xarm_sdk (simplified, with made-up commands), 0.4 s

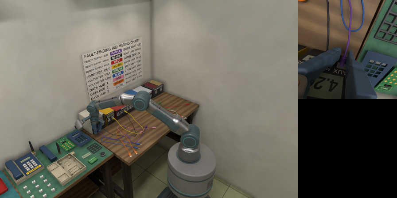R 691 299 38, 12 -1 -99, 3 100 -1, 19. Base. Camera -455 1008 1087, 56 -66 -51, -77 -64 -1
arm.set_servo_cartesian([690.9, 298.8, 38.2, -179.7, 6.7, 178.2])
arm.set_gripper_position(179)
base.move(0.0, 0.0, 0.0)

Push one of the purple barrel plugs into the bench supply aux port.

arm.set_servo_cartesian([689.1, 298.4, 47.1, -180.0, 0.0, 179.0])
arm.set_gripper_position(141)
base.move(-0.2, 0.0, 0.0)
